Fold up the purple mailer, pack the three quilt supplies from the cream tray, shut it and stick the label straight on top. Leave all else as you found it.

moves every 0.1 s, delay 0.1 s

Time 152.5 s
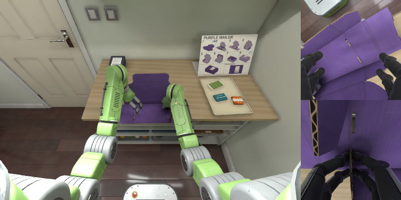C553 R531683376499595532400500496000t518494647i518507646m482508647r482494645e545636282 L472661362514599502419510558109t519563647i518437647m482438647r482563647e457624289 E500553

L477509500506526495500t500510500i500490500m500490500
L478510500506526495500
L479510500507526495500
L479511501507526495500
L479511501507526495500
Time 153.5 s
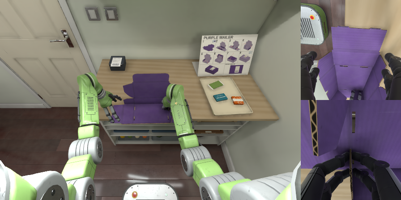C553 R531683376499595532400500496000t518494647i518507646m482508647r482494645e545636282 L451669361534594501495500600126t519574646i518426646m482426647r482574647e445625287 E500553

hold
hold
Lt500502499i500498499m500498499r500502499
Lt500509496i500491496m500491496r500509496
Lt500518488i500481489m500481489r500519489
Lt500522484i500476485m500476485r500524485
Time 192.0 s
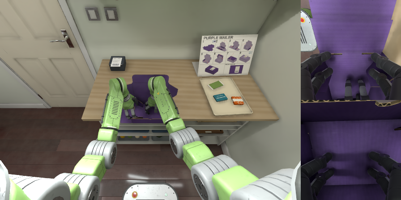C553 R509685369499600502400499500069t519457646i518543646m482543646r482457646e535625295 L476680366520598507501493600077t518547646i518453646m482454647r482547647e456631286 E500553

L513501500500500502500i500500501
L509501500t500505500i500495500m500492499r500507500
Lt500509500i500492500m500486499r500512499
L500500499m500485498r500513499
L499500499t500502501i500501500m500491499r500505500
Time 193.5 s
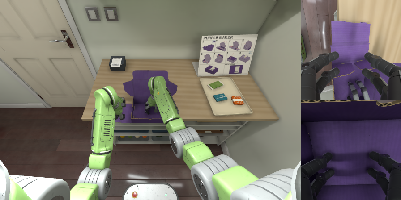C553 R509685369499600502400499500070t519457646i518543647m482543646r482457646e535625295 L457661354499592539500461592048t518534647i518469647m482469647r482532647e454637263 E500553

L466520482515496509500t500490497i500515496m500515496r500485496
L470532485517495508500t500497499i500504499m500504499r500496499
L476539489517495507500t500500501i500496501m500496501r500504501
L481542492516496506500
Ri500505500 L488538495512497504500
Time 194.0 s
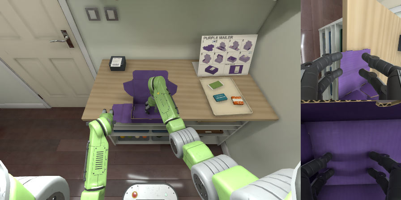C553 R509685369499600502400499500070t519457646i518543647m482543646r482457647e535625296 L440676347483576563500436577038t518529646i518474646m482474646r482526646e453643235 E500553

L496531498507498502500
L500520500504499501500i500499500m500499500
Rr500500501 L500509501
hold
hold
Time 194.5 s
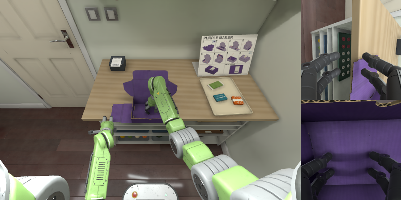C553 R509685369499600502400499500070t519457646i518543646m482543646r482457647e535625296 L438687346479569570500429570042t518529647i518471646m482471647r482529647e453643226 E500553

L500500502
L500500509
L501500518499500500500
L501500522
L500497521500499499500
Rr500500501 L498484513502493493500
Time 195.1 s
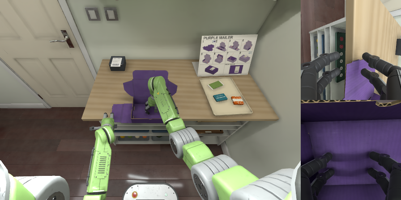C553 R509685369499600502400499500070t519457646i518543646m482543646r482457647e535625296 L438687353479569569500429571042t518529647i518471646m482471647r482529647e453644233 E500553

Ri500504501 L497471503504487486500
L499470498505484483500
L501475498504484482500
L503480500504485481500
L504483500504486480500
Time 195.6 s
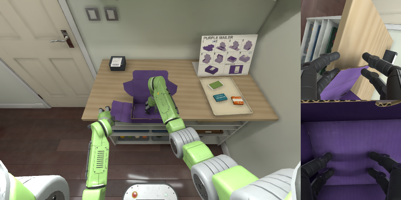C553 R509685369499600502400499500070t519457646i518543647m482543646r482457647e535625296 L437674355481570569468429562042t518529647i518471646m482469647r482529647e453644236 E500553

L506484500504487479500
L508485501503487479500m500502500
R501509497499499501500 L511485502503487479500m500503500
L515486504502487479500
L519487506502487479500m500504500
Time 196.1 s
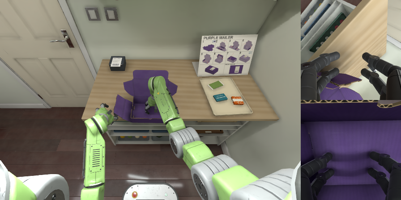C553 R509685369499600502400499500071t519457646i518544647m482543646r482457647e535625295 L441666355490571570429446545042t518529647i518471646m482468647r482529647e453644237 E500553

Ri500503500 L523488507501487479500
L530489507501487480500
Ri500502500 L537489506500486480500
Rr500500501 L539490507500484481500
L537493507500484482500m500499499
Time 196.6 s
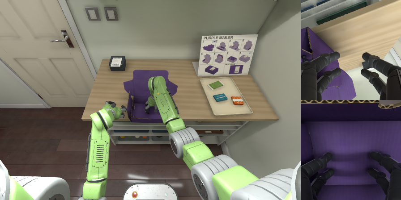C553 R509685369499600502400499500071t519457646i518545647m482543646r482457647e535625295 L456659358499571571405478522042t518529647i518471646m482473647r482529647e453644242 E500553

L533498506500488486500
Ri500501500 L528503504500492491500m500498500
L524509505500495495500i500496501
Ri500501501 L520513505i500495501
L512509503i500495501
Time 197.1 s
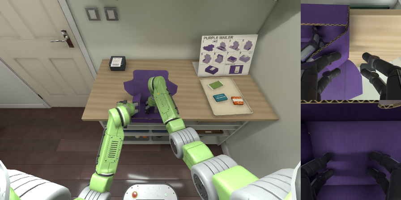C553 R509685369499600502400499500071t519457646i518544646m482543646r482457646e535625295 L473659361500571571400499501039t518529647i518474646m482471646r482529647e454644248 E500553

Ri500500501 Li500494501
L501501500i500493501
Li500492501
L501503501498500500500i500492502
L503513505491500500500
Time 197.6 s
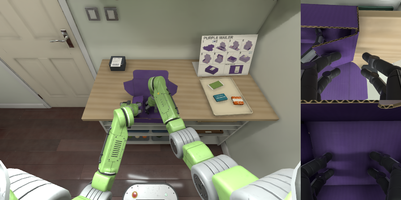C553 R509685369499600502400499500071t519457646i518544647m482543646r482457646e535625295 L475661362500571571400500501040t518529647i518473646m482471646r482529647e454644249 E500553

Ri500499500 L506523510483501500500i500493502
L505523512480501500500i500494501
L503519510479500500500t500499500i500499500m500501500r500499500
L501517508478500501500t500495499i500509498m500506499r500493499
Ri500498501 L500516507478500501500t500491498i500517496m500512497r500487497
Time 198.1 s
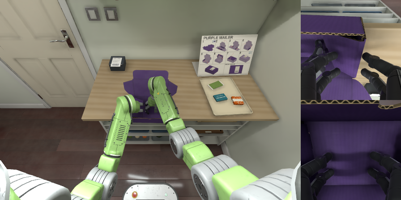C553 R509685369499600502400499500071t519457646i518544646m482543646r482457646e535625295 L477671365501588548400501502046t518529647i518466647m482471646r482529647e458641265 E500553

L500516507479500501500t500501500i500504500m500499500r500501500
L500516507480500501500t500502500i500498500m500499501r500502500
Ri500498501 L500511505488500500500t500495499i500505499m500505499r500492498
L499503502496500500500i500509498m500509498r500490498
L497500499
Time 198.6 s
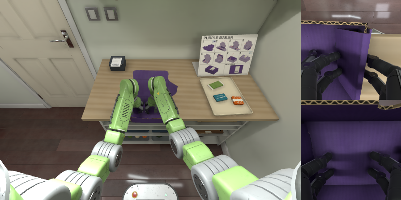C553 R509685369499600502400499500071t519457646i518544647m482543646r482456646e535625295 L477680367501599514400500502038t518526646i518472646m482476646r482526646e461632285 E500553

Ri500497500 L496500499t500495499i500507499m500507499r500491499
L496500500t500495499i500506499m500507499r500491498
Rr500501501 L496500500t500493498i500509498m500510497r500490497
R502509497 L495500500t500493498i500511497m500512496r500489496
L495499500t500493499i500512497m500513496r500488497
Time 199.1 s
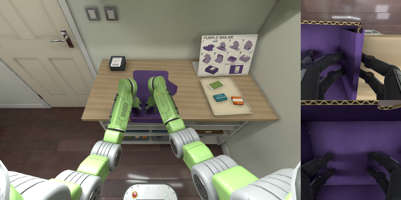C553 R509685369499600502400499500071t519457646i518544647m482543646r482456646e535626295 L475680367501599513400500502022t518518645i518480645m482482645r482517645e460633285 E500553

Rr500502502 Lt500494499i500512497m500513496r500489497
Ri500496501 Lt500494498i500514495m500516494r500489496
Rr500501502 Lt500494497i500515494m500517493r500488495
Lt500493497i500516494m500518493r500487494
Ri500495500 Lt500493497i500516494m500518493r500485494
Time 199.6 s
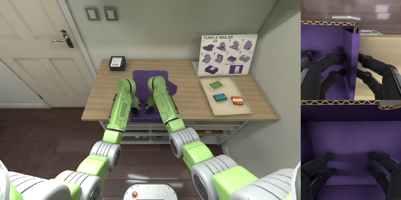C553 R509685369499600502400499500071t519457646i518545647m482543646r482457647e534625295 L474680367501599513400500502014t518514644i518483645m482484645r482514644e460633285 E500553

Lt500492497i500516493m500518492r500485493
Ri500495500 Lt500491497m500518492r500484493
Lt500491496i500514493r500484492
Lt500488495i500515494m500519491r500480491
Lt500493497i500509496m500512495r500488495
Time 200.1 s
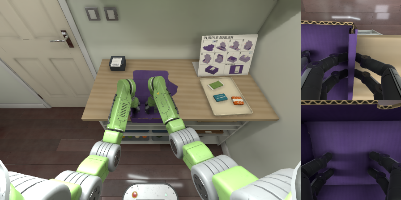C553 R509685369499600502400499500070t519457646i518543647m482543646r482456647e535625295 L473680367500599513400500502004t518510644i518490643m482490644r482510644e460633284 E500553

L501498500t500499499i500502499m500502499r500498499
Ri500495500r500502501 L502499500t500501500i500499500m500499500r500501500
L503499500t500502500i500499500m500499500r500502500
Lt500502500i500498500m500498500r500502500
L503499500t500502500i500498500m500498500r500502500
L503495500t500506501i500493501m500493501r500506500
L502485500t500509502i500492502m500491502r500509501
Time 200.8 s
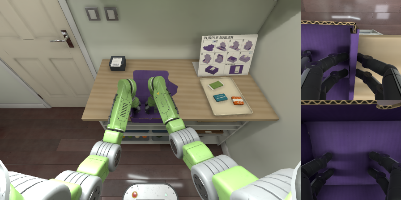C553 R509685369499600502400499500070t519457646i518543646m482543646r482456647e535625295 L474680367500599514400500502011t518515644i518488643m482487644r482515645e460633285 E500553

L499476500499500500500t500509502i500492503m500492502r500509502
Rr500503500 L496474501496500500500t500504501i500494502m500494501r500505501
L492478502493500500500m500496501r500502501
Rr500503501 L486486504490500500500i500497501
L484494504490500501500
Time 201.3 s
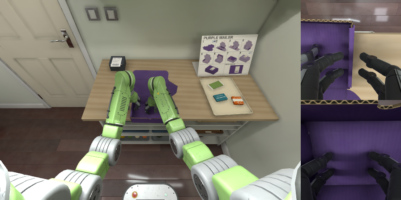C553 R509685369499600502400499500070t519457646i518543646m482543646r482456646e535625295 L473669368501600509400501502030t518524646i518478646m482477646r482524646e460628289 E500553

L491503502
L498509500
Rt499500501i500496501 L500512500
Rr500504501 L499513499
Rr500503501 L499513499
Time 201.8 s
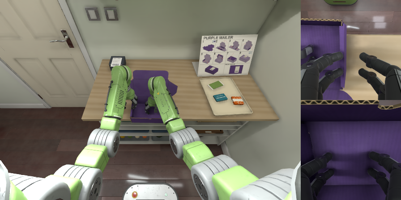C553 R509685369499600502400499500070t519457646i518543646m482543646r482457646e535626295 L469669369501600501400501502030t518524646i518477645m482477646r482524646e459624295 E500553

Rt500499500 Li500498502
Lm500497502
Ri500496500 Li500497503
Rt500498500r500502501 Li500496503
Lm500496502
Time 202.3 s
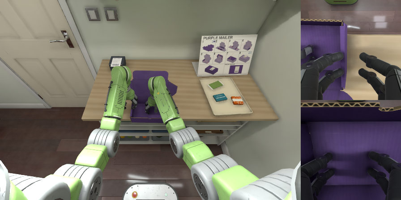C552 R509685370499600502400499500069t518458647i518543647m482543646r482457647e534625296 L469669369502600501400502502030t518524646i518478645m482478645r482524646e459624295 E500553

R501504498t500504500i500494500m500495500r500505500 Li500496503m500496503
R502489498t500510500i500490500m500490500r500510500
R502473498499501501500t500512500i500488500m500488500r500512500 Li500495503m500495503
R503463499t500512500i500488500m500488500r500512500 Li500495503
R506463498t500504499i500495499m500495499r500505499 Li500494503
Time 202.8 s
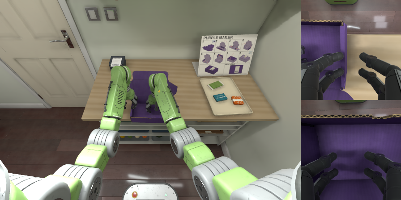C553 R510677368498600502400498501049t518468647i518532647m482533647r482467647e535625295 L469669369502600501400502502030t518524646i518478646m482478646r482524646e458624295 E500553

R510467498t500518495i500474492m500475492r500526492 L498512499i500494504m500494503
R517474498t500504500i500496500m500497500r500503500 Li500494504
R527486498t500500501i500499501m500500501r500501501 Li500494504m500494503
R534496499t500495502i500508503m500507503r500493503 Li500494503
R537501499t500499501m500503502r500497501 Lm500494502
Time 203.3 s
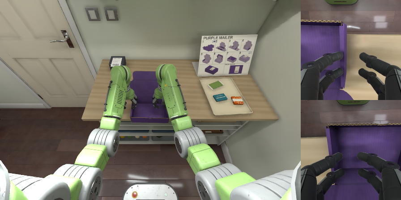C552 R520664367498600502400498501029t518476646i518521646m482523645r482478646e538622295 L469669369502600501400502502031t518524646i518477647m482477647r482524646e459624295 E500553

R535503500m500501501 Li500493503
R527504500
R517506501 Lm500493502
R507510501
R501512501
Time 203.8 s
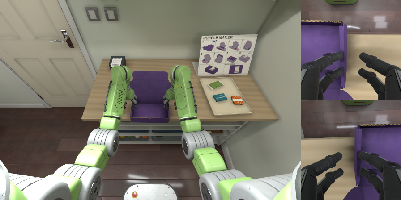C552 R534666367498600501400498501031t518476647i518524646m482524647r482476646e545624293 L468669369502600501400502502031t518524646i518477647m482477647r482524646e458624295 E500553

R499513501 Li500492502
R500512501
R501511500i500503502
Lm500494501
Ri500504504
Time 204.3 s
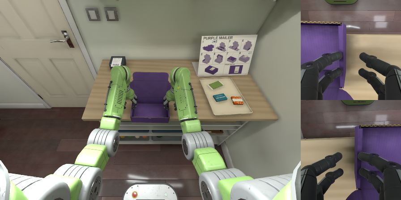C552 R534669367497600501400497501029t518476647i518521644m482524647r482476646e546625293 L469669370502600501400502502033t518524646i518475647m482475647r482524646e459624296 E500553

Ri500505504 Lm500495501
Ri500506505 Li500494503
hold
R499505500t500495500i500512505m500505500r500495500 L500508499499500502500i500495503
R492493500500501498500t500490500i500520504m500510500r500489500 L501497500499501502500m500496502
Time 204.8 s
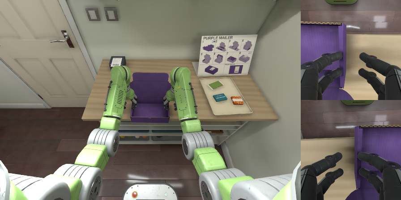C552 R534668367497600501400497501029t518476647i518521645m482524647r482476646e546625293 L468669370502600501400502502033t518524646i518475646m482475646r482524646e459624296 E500553

R481486500t500485500i500529502m500515500r500485500 L499488500501506501500i500499501m500501500r500499500
R466487501501501499500t500486500i500520499m500515500r500485500 L491484498506516500500t500495499i500509497m500511497r500492498
R456495500i500506498 L483485494509524499500t500490497i500519493m500519494r500485495
R456504501i500498499 L480488492509527499500t500501501i500502500m500502500r500501501
R465516503 L481489493509528499500i500495502r500506502
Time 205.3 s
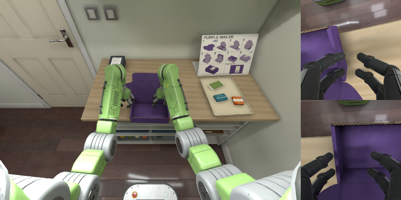C553 R518665366499600501400499502072t518458647i518546647m482542647r482458646e539622293 L464663367503600508404501529016t518517644i518484644m482484644r482514644e457624290 E500553

R480531505i500498500 L482490495508528498500
R492539505 L483491497508527498500
R498534502 L484492500509527499500i500499500
R500525500 L485495502509528501500
R501516499 L486498506510528502500
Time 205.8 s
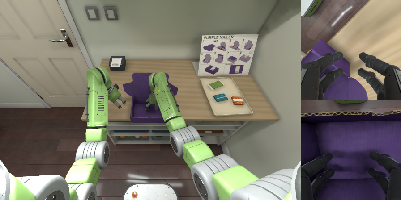C553 R510681368499600500400499502070t518457647i518544647m482543647r482457646e535624295 L454658366514597520432494573030t518523647i518477647m482477647r482522646e451627282 E500553

R501511498 L488501510510527502500
R501511499 L488503513510526503500
R501510499 L488504514510527504500
L489504515511527504500
L490505515510524503500
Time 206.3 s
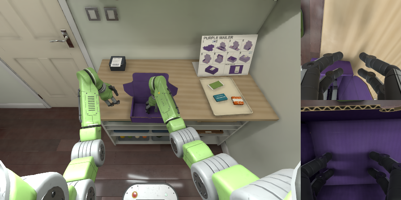C553 R510685370499600502400499502071t519457647i518543647m482543647r482456646e535626296 L448659374522593529478476594030t518523647i518477647m482477647r482523646e447627285 E500553

L492504512508519502500
Rr500501501 L498503510505513502500
L510504514503506501500
L519506517
L522506519
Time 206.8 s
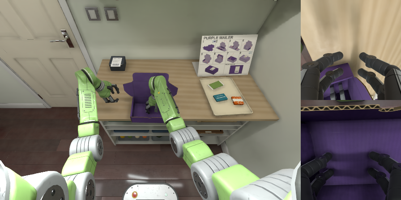C553 R510685370499600501400499502071t519456647i518543646m482543647r482456646e535625296 L448661382527591532503466594030t518523647i518477647m482477647r482523646e444626289 E500553

L521506515
L521504505
Rr500502502 L519502495
Rt499501500 L516501490501500501500
L512500487502500501500
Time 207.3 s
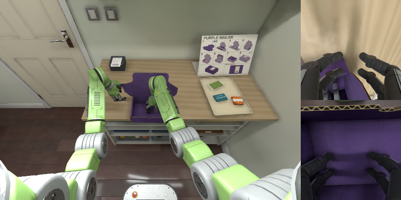C553 R510685370499600501400499502071t519457647i518543647m482543647r482456646e535625296 L458664385527591532503466594030t518523647i518477647m482477647r482523646e448626291 E500553

L509500484504499501500
L510500481505499502500
Rt501500500r500504501 L514499482505500503500
L518499485505500504500
Rr500505501 L520498489505499504500
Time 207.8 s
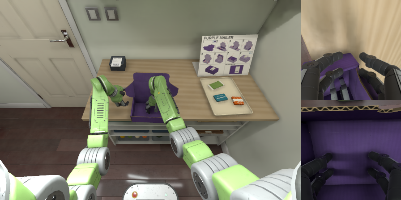C553 R511685370499600502400499503069t518457647i518542646m482543647r482455647e535626296 L463663376524588540502458591030t518523647i518477647m482477647r482524647e452632280 E500553

L521496493505499503500r500498500
Ri500501500 L521495498506499503500
L521494503505499503500
L520494506504499502500r500501500
Rr500505501 L519495510504499501500
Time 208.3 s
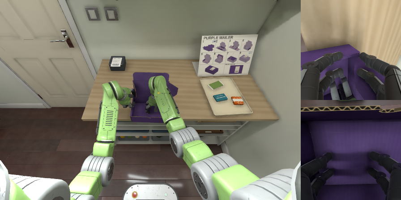C553 R510685370499600502400499503070t519457647i518543646m482543647r482456647e535626296 L473661375517586549502450587030t518523647i518477647m482477647r482521647e455635273 E500553

Ri500501501 L518497513504500501500r500503500
Rt499499500 L517499515503500501500
L514502516
L511504516r500504501
Ri500500501 L507504514
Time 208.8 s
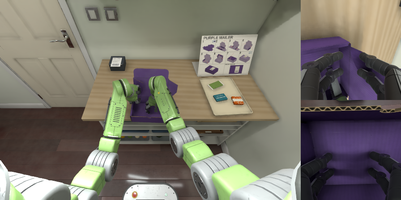C553 R510685370499600502400499503071t518457647i518544647m482543647r482457647e535626296 L481661383516583553502446584030t518523647i518477647m482477647r482521646e458634277 E500553

L504503509r500504501
L502502505
Rt501500500 Lr500505501
Ri500498500 L501502501500500501500
hold
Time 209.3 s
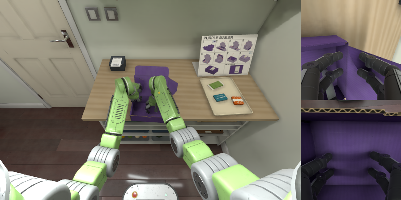C553 R510685370499600502400499503072t518457647i518545647m482543647r482457647e535625296 L482661386516583553502446584029t518523647i518477647m482477647r482521646e459632280 E500553

Lt501501500r500506502
hold
Lr500506502
Ri500497501r500505501 Lr500507502
Lt499500500
hold
Ri500496500 Lr500507502
hold
Rr500505500 Lr500508502
Ri500496500
hold
Ri500495500 Lr500508502
Rt499500500
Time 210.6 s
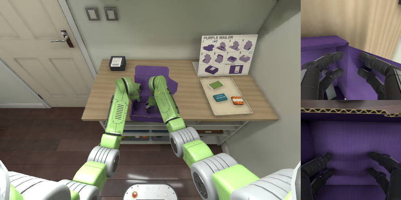C553 R510685370499600502400499503071t519457646i518544646m482543647r482457646e535625296 L482661386516583554503445584030t518523647i518477647m482477647r482522646e459633280 E500553

hold
Rr500505501 Lr500507502
Ri500496501
hold
Rt500499501
L498501496r500506502
L494500484499502500500
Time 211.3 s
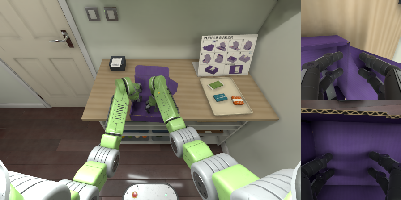C553 R510685370499600502400499503069t518457646i518543647m482543647r482457646e535625296 L482661386516583554503445584030t518523647i518477647m482477647r482524647e459633280 E500553

Rr500504501 L489500474499503500500r500505501
Ri500497500 L487499470498502500500r500503500
L485498470496501500500r500501500
Rt501499500 L482496475494501500500r500499500
L477496481493501500500r500497499
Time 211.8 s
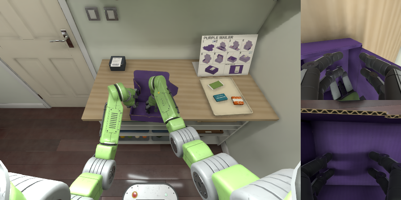C553 R510685370499600502400499502069t518457647i518543647m482543647r482457647e535625296 L477661373518584551505448585030t518523647i518477647m482477647r482528648e456636270 E500553

L473496486493501499500r500496499
R498506497 L468495491495500499500t500504500i500496500m500496500r500500499
R489496500 L464494498499499502500t500510500i500490500m500490500r500507499
R481489502499499501500 L463493504502498504500t500515500i500485500m500485500r500513499
R478488503500497501500i500502500r500502500 L462492506503497505500t500517500i500483500m500483500r500517500
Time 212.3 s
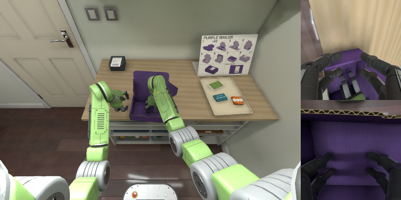C553 R508684370499600501400499502068t519456647i518541647m482543647r482458647e534625296 L461658366518588544506455589038t518528647i518473647m482473647r482528647e452634268 E500553

R481493500500497501500t499501500r500498499 L465492504503497505500t500517500i500482500m500482500r500518500
Ri500503500r500497499 L473494502503498504500t500517500i500481500m500481500r500518500
L483495501t500517500i500481500m500481500r500518500
R501499499r500498500 L493497500501499501500t500514499i500485499m500485499r500515499
hold
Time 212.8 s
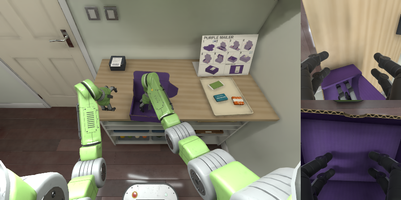C553 R501681370498600501400498499069t518457647i518543647m482543647r482458647e531622298 L445655369511587549506451587093t518555647i518445648m482445647r482554647e449633269 E500553

Lt500503500
L501500499r500502500
hold
hold
R501499498 L501499498
R502499497 L502499498
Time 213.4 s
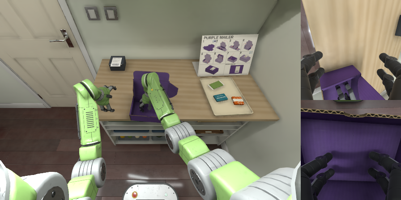C553 R501681370498600501400498499070t518457647i518543647m482543647r482457647e530622298 L444655369510587549505450587110t518563647i518437646m482437646r482564646e449634269 E500553

hold
L501499498
hold
hold
hold
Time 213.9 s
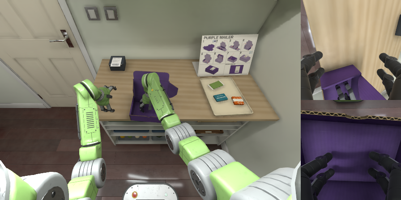C553 R501681370498600501400498499070t518457647i518543647m482543647r482457647e531622297 L445655368510587549505450587110t518563647i518437646m482437646r482564646e449634269 E500553

B503498500
B506497500
B508497500
B507497500
B506497500
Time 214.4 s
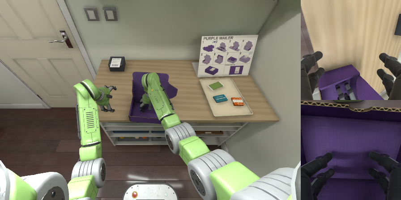C553 R501681370498600501400498499070t518457647i518543647m482543647r482457647e530622297 L445655369510587549505450587110t518563647i518437646m482437646r482564646e449634268 E500553

R500498498 B505498500
L500498497
hold
hold
B500499500
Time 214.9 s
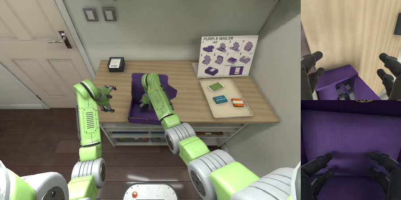C553 R501681370498600501400498499070t518457647i518543647m482543647r482457647e531622297 L445655368510587549505450587110t518563647i518437646m482437646r482564646e449634268 E500553

B501499500
B502499500
hold
B502499500
B503499500
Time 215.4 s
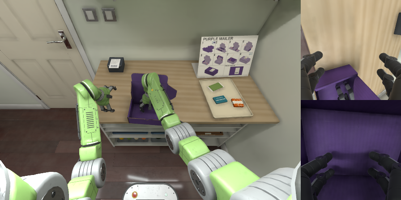C553 R501681370498600501400498499070t518457647i518543647m482543647r482457647e530622297 L445655368510587549505450587110t518563647i518437646m482437646r482564646e449634268 E500553

B503499500
B503499500
B503498500
B504498500
B504498500
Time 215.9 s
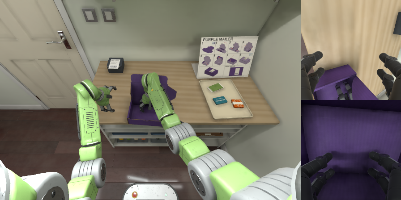C553 R501681370498600501400498499070t518457647i518543647m482543647r482457647e531622297 L445655368510587549505450587110t518563647i518437646m482437646r482564646e449634268 E500553

B504498500
B504498500
B504498500
B504498500
B505498500
